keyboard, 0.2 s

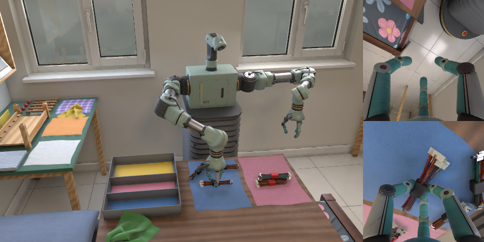R 143 938 1159, 0 100 0, -9 0 100, 11, tips 0 -26 147, 5 5 147, -6 5 146. L 618 883 1511, 0 100 0, -92 0 39, 55, tips 0 35 147, 31 -18 146, -31 -18 147. Base. Camera 973, -1 47 88, 100 2 0

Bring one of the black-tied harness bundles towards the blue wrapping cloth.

R> f8 s1 x11 L> x1
